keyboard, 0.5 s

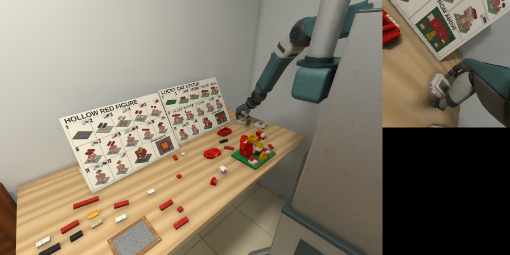R 316 515 1046, 21 97 15, -58 0 82, 46, tips 15 5 125, 15 88 125, 6 44 74. Base. Camera 533, -1 47 88, 100 3 0

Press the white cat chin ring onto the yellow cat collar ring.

> f1 x8 thumb 0 4 0 index 0 -6 0 middle 0 0 1
